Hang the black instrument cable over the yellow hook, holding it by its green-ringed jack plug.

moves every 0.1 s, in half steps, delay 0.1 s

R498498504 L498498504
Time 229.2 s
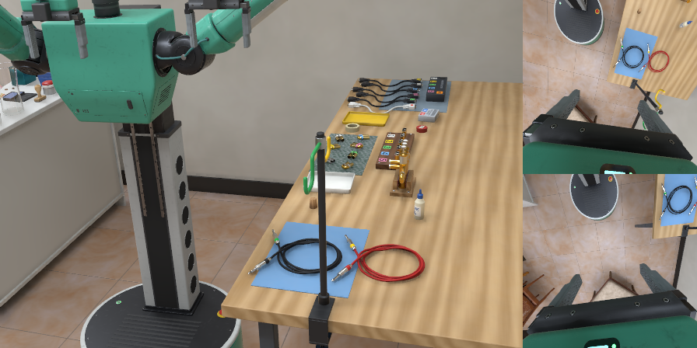C524 R382581610500600500597500476110e303540658 L471579607500600499597500475110e522545682

L501510507
L505532512500498500500
L509558516500494500500
L512578521500492500500
L515590527500492500500
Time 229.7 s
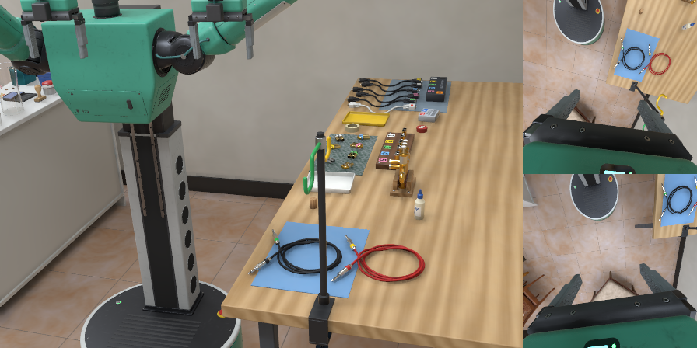C524 R382581610500600500597500476110e303540658 L472588609500600500597500478110e526549682

L516596528500490500500
L517598530500490500500
L519600531500490500492
L519600531500490500500e528572518
L517598530502490499488
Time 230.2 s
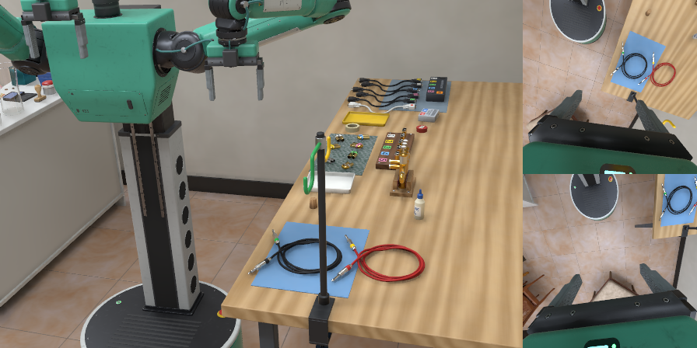C524 R382581610500600500597500476110e303540658 L477615616499600499599500486102e537571685

L517596533500490497500
L518596534499490498488
L521598534500488500500
L521598532500488500488
L521598532500488500500
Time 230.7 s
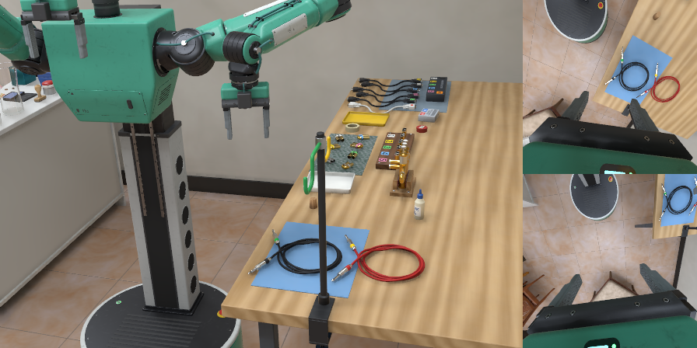C524 R381581610500600500597500476110e303540658 L482642624500600500600500496068e539572696

L521596532500490500488
L521596532499490498500
L520596533499488498488
L519598531500488500500
L517598530500490500500
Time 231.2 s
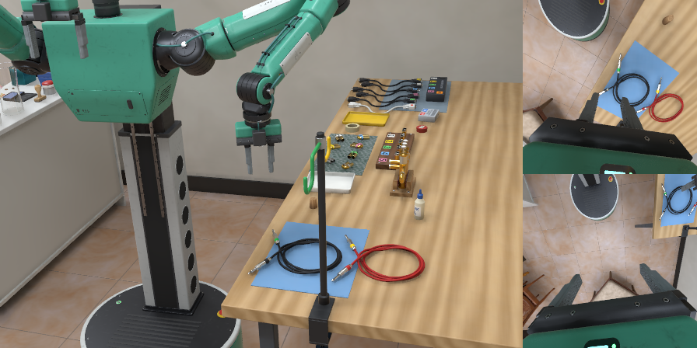C524 R382581610500600500597500476110e303540658 L488669631500600500600500507042e538569697

L519598529499492498500
L518600527499492498500
L515600524500492500500
L511600522500492500500
L510598518
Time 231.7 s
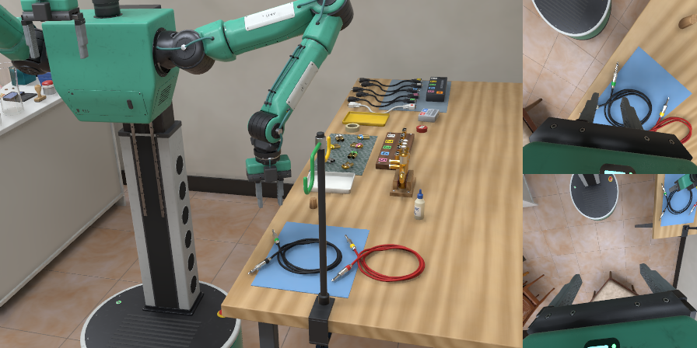C524 R382581610500600500597500476110e303540658 L493696637499600500599501514042e539577689

L506592513499496498500
L503574510
L501552507
L500528503
hold
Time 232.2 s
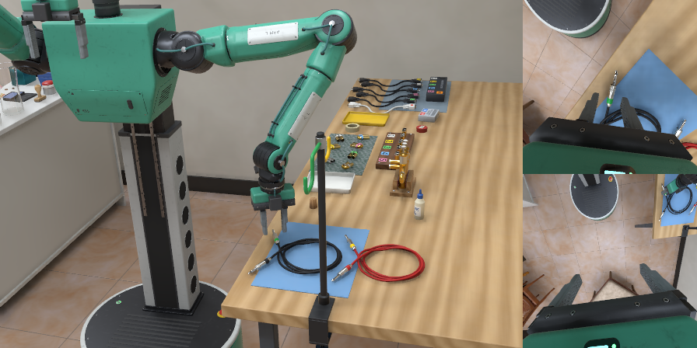C524 R382581610500600500597500476110e303540658 L494716640500600500599500517042e541591681

hold
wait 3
L498496504
hold
hold
L498498501
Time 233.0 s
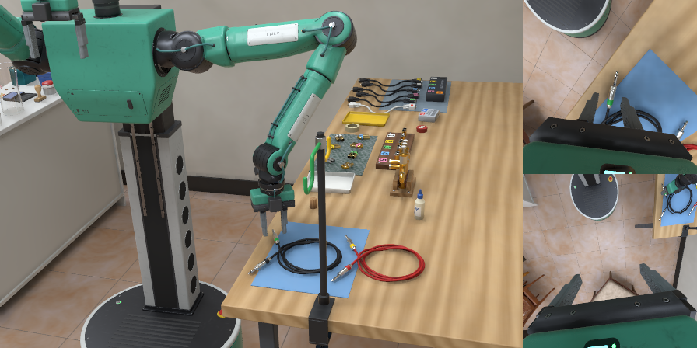C524 R382581610500600500597500476110e303540658 L494717640500600499599500517042e541592680

L500500500
L500504500502502499500
L501508502
L501510502500502500500
L503510500500504500500
L502508499
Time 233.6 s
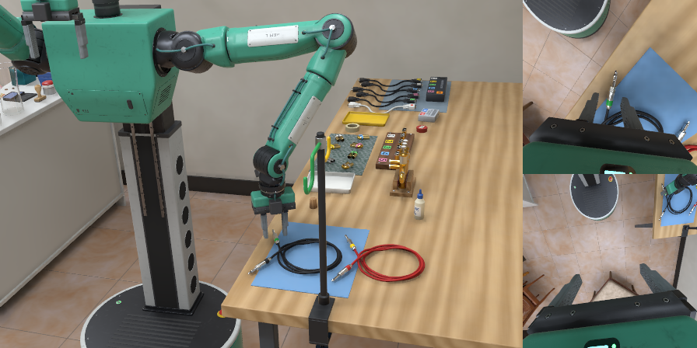C524 R382581610500600500597500476110e303540658 L494718639500600500599500516042e541594679

L502508499500502500500
L501510502
L498510504
L498506504
L498506501
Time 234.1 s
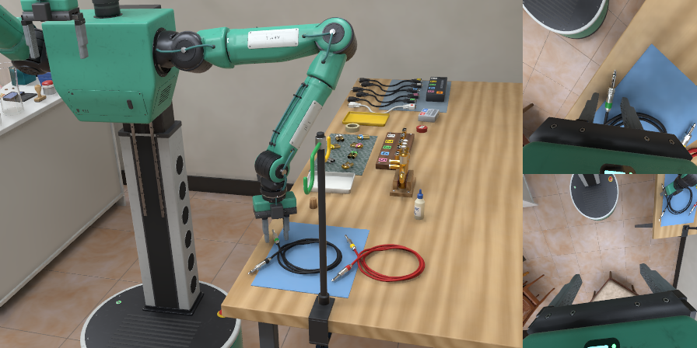C524 R382581610500600500597500476110e303540658 L495721639500600500599500514042e541596679

L498506501
L498506501
L498498501
L500498503
hold
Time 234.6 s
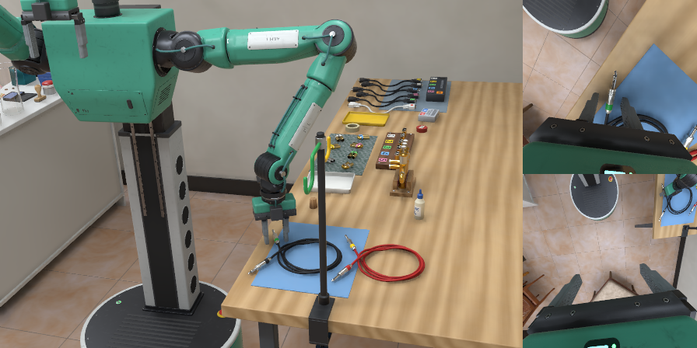C524 R381581610500600500597500476110e303540658 L495723639501600500599499514042e541597678

hold
hold
hold
L498498501500500500460
L498498501500500500460
L498496501500500500460
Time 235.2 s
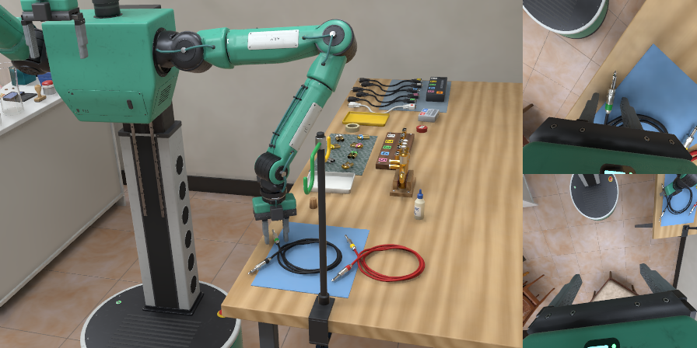C524 R382581610500600500597500476110e303540658 L495722639500600500599500514030e541597678

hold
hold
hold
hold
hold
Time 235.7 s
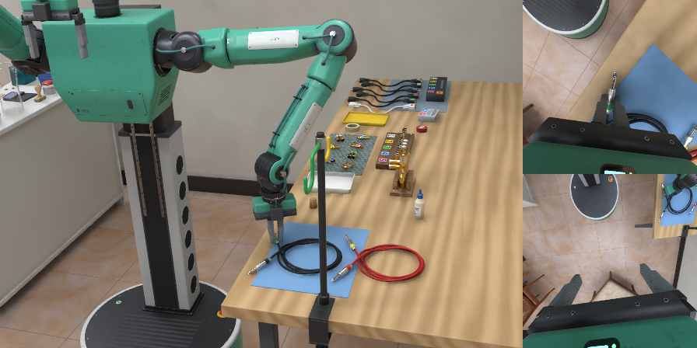C524 R382581610500600500597500476110e303540658 L495722639500600501599500514012e541597678

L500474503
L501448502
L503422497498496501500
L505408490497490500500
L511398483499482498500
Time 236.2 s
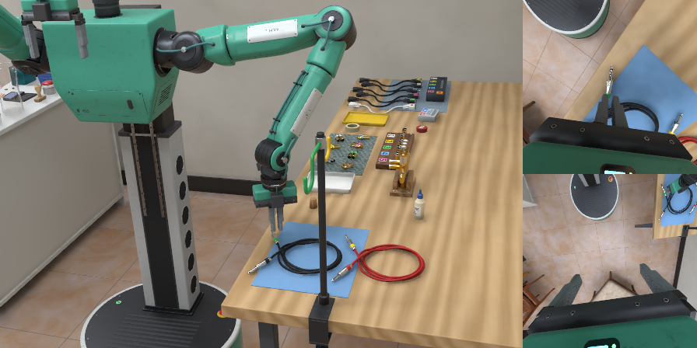C524 R382581610500600500597500476110e303540658 L496710638500600500599500516000e541589681

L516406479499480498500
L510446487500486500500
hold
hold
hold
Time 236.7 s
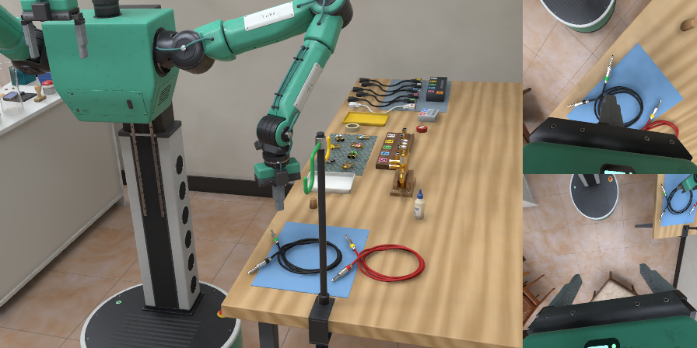C524 R382581610500600500597500476110e303540658 L498696635501600499596499527000e539576688

hold
hold
L494520508500504500500
L490546513500508500540
L486570520500514500500
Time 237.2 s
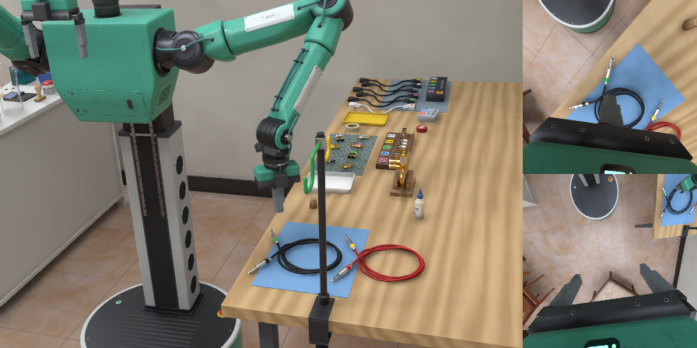C524 R381581610500600500597500476110e303540658 L497699636501600500597499525000e539577687

L484578524501516502500
L486568520501512502500
L492548512500506500500
L495524507
hold
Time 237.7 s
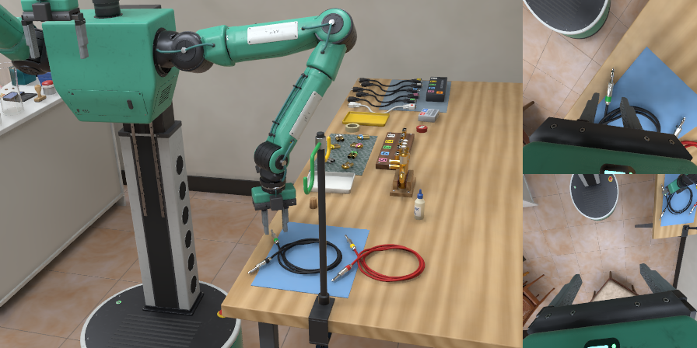C524 R382581610500600500597500476110e303540658 L495716639500600500599500516040e541590680

hold
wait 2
L498502501
L498506501
L498510501
L498510501
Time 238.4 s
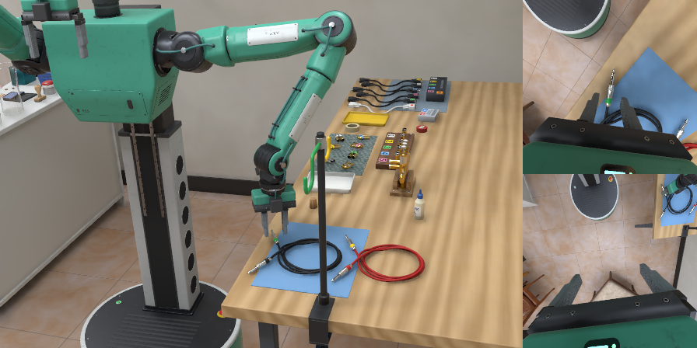C524 R382581610500600500597500476110e303540658 L494717639500600500599500516040e541592680

L498510501
L498510501
L498510501499498498500
L498508501
L498508501
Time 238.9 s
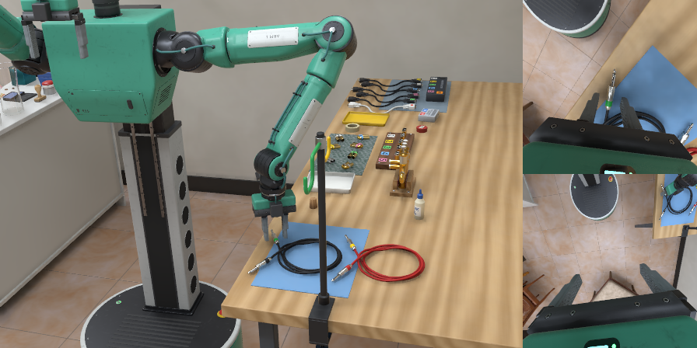C524 R382581610500600500597500476110e303540658 L494720639500600500599500516040e541595679

L498510501
L498510501
L498508501
L498508501
L498498501
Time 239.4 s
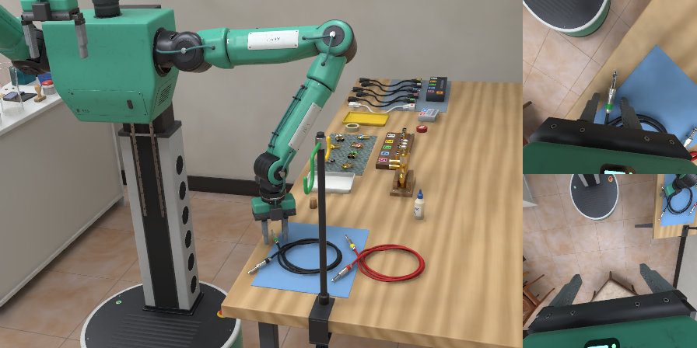C524 R382581610500600500597500476110e303540658 L494723639501600500599499517040e541597678

hold
hold
L500498503
hold
hold
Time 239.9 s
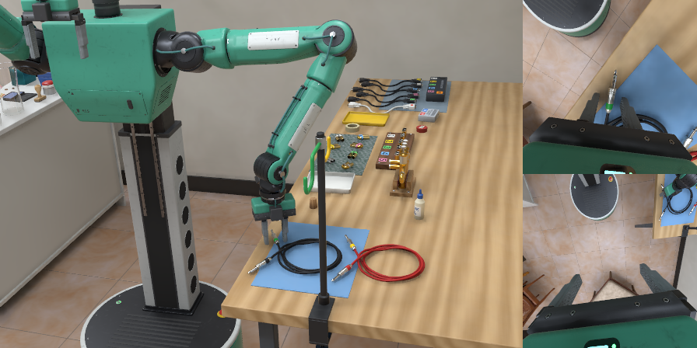C524 R382581610500600500597500476110e303540658 L494723639500600500599500517040e541597678

L500496503500500500460
hold
hold
hold
hold
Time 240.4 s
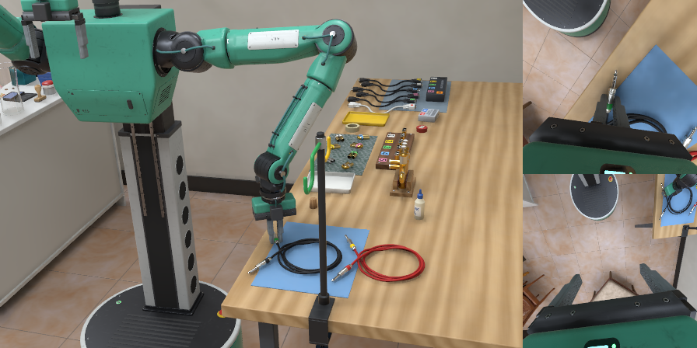C524 R382581610500600500597500476110e303540658 L494722639500600500599500516012e541597678

hold
hold
L498474501
L499448498500498500500
L502422496498494501500
L507406489498488501500
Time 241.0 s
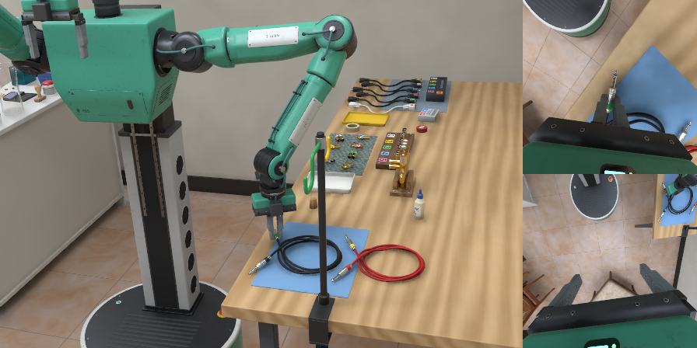C524 R382581610500600500597500476110e303540658 L494717638500600500599500517012e541593679

L514396480499482498500
L519394473499476498500
L525394468497470500500
L528396465497466500500
L529398463497464497500e491464539
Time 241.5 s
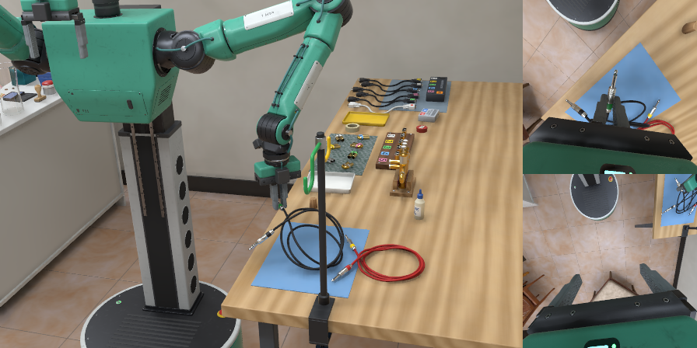C524 R382581610500600500597500476110e303540658 L499691633501600499594500535012e538573689

L529398463497464497500
L529396463497464497500
L530396461497464497500
L529398463497464497500
L529398463496464498500
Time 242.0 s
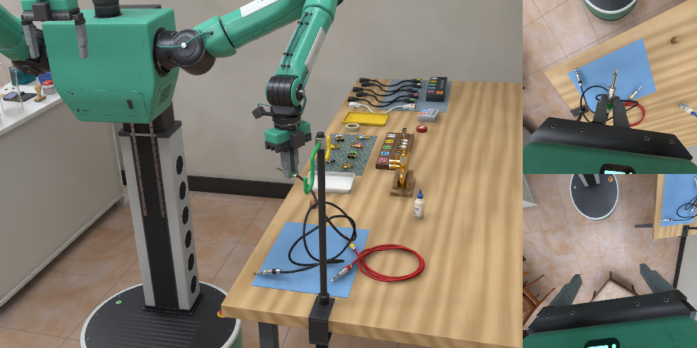C524 R382581610500600500597500476110e303540658 L507664622503600498577499564012e535563699

L530398464497466497500
L530398464497466497500
L530398464497464497500
L530398464497464497500
L527402467497468497500
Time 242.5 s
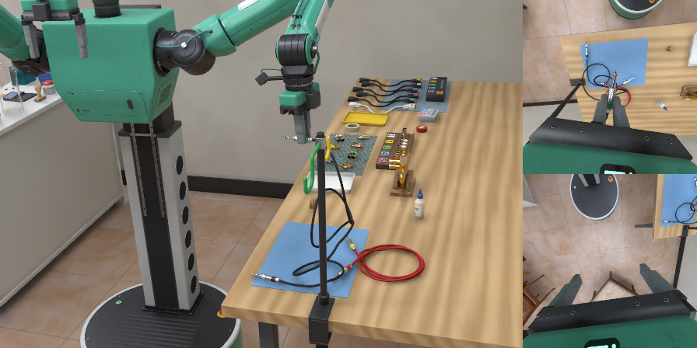C524 R382581610500600500597500476110e303540658 L516637612506600497552499585012e533559702

L524412469497472497500
L518432477499478498500
L514452486499484498500
L506474495
hold
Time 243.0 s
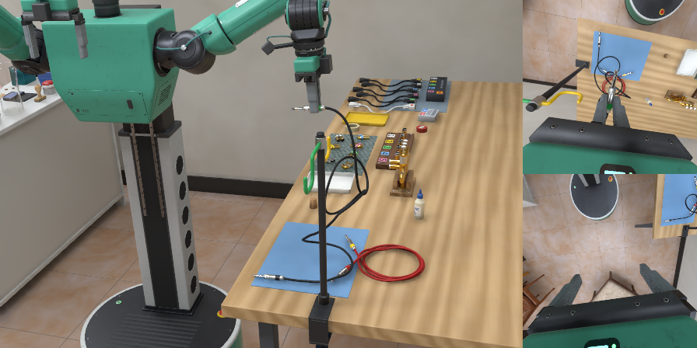C524 R382581610500600500597500476110e303540658 L522617605508600498531500595012e531555698

hold
hold
hold
hold
L498498504
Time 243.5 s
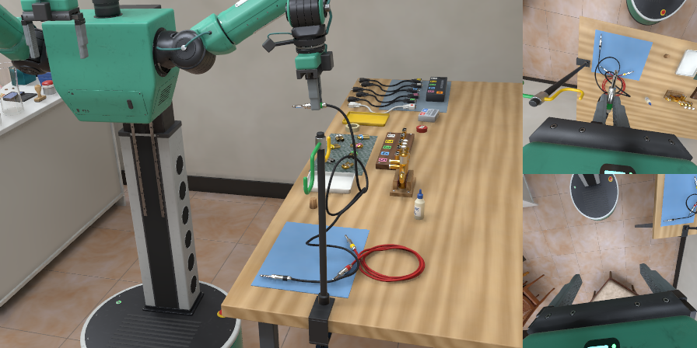C524 R382581610500600500597500476110e303540658 L522617604508600497530500595012e531554698

hold
hold
hold
hold
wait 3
L493498482
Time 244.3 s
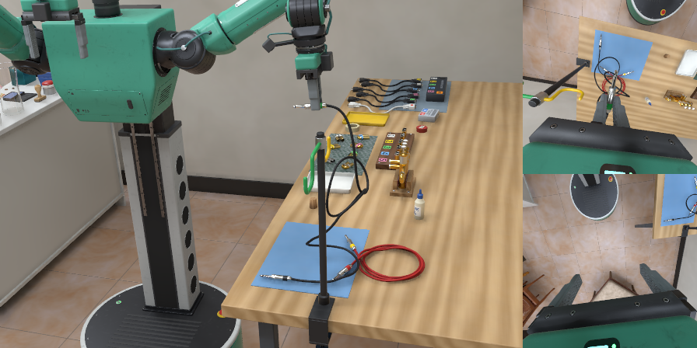C524 R382581610500600500597500476110e303540658 L522617604508600497530500595012e531554698

L489498459
L485502439e497510432
L482502429499500498500e492506426
L479508429496500495500e486504425
L477518438495500491500e483500433
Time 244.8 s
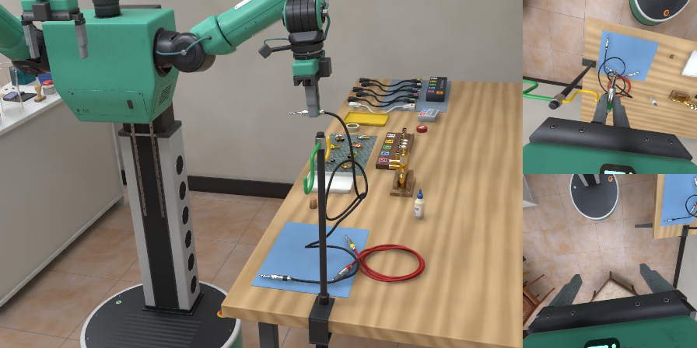C524 R382581610500600500597500476110e303540658 L519617592508600498530499595012e530556685

L472542464493500482500e483494452
L470564489489500475500e483486467
L468578506487500469500
L472582510489500468500
L478586511491500471500
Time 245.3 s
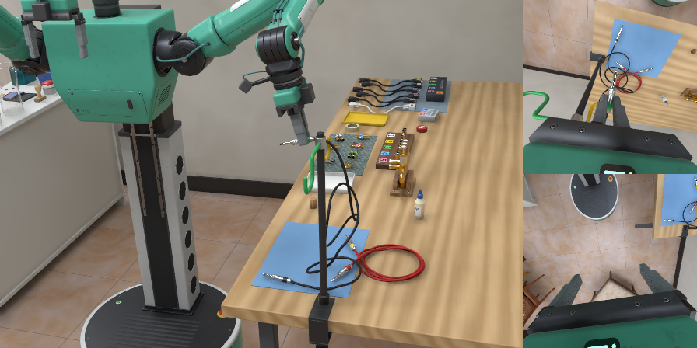C524 R382581610500600500597500476110e303540658 L513631583526596492530500596012e526553674

L486586509491500474500
L492588506492502478500
L498588507493502480500
L501590507494500481500
L502588506493500482500e475530430
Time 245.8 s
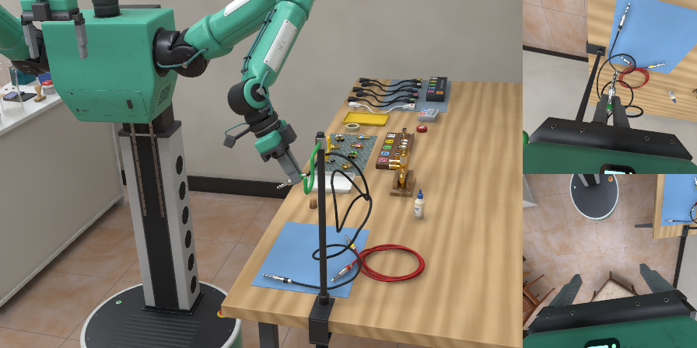C524 R381581610500600500597500476110e303540658 L510654584548586485530500595012e520553660

L504588505493500482500
L503586503494500481500
L501588504494500481500
L501586504493500482500
L501584504493500482500e458560426
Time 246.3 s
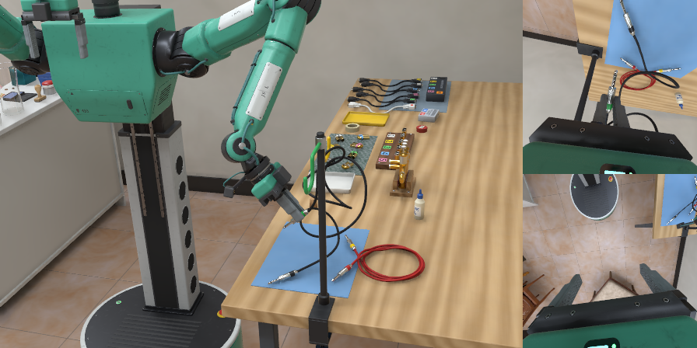C524 R382581610500600500597500476110e303540658 L510678585563575481530500596012e512564641

L501578504494502484500
L501560504494502487500
L500542506495500491500
L500520503
hold
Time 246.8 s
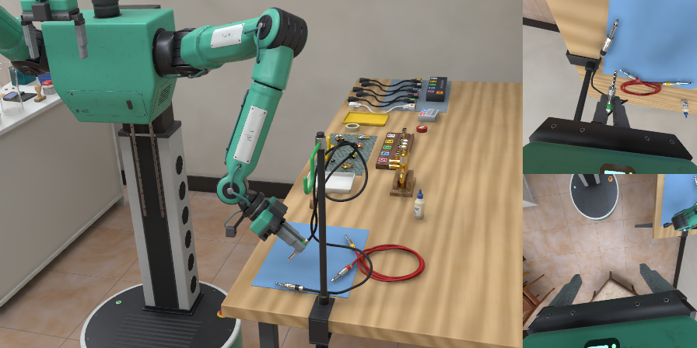C524 R382581610500600500597500476110e303540658 L511696585573564477530501595012e503578625

L498496501501500502500
hold
hold
hold
hold
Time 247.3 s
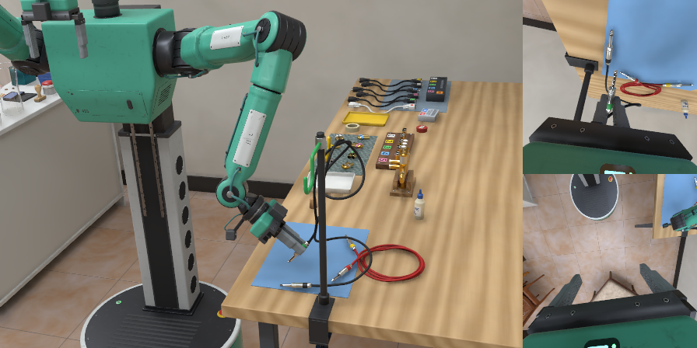C524 R382581610500600500597500476110e303540658 L511697585573564477530500595012e503579625

hold
hold
L498498504
hold
hold
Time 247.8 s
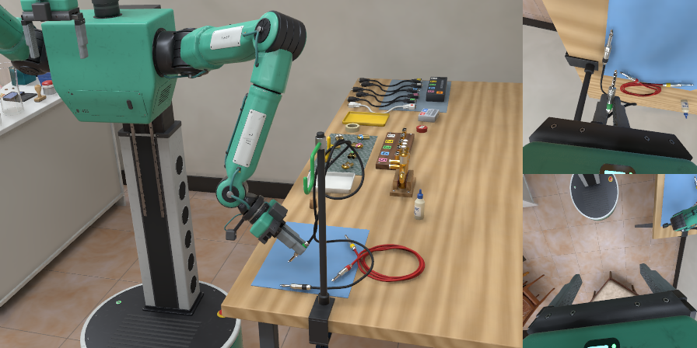C524 R382581610500600500597500476110e303540658 L511697585573564477530500595012e503579625

L500498503500500500528
hold
hold
hold
L494496502
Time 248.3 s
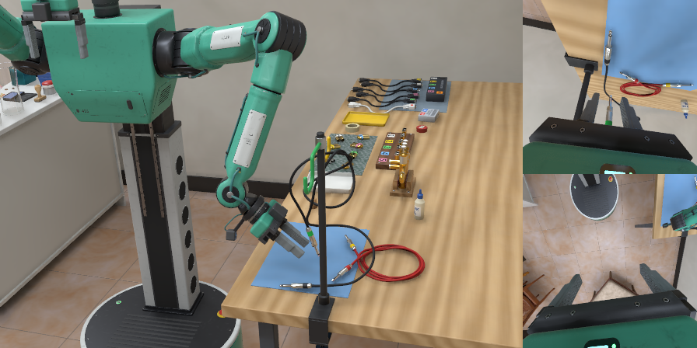C524 R382581610500600500597500476110e303540658 L511697585573564477530500595040e503579625

L478492508
L459486514
L439482520e495506494
L426478524e492508491
L424480525
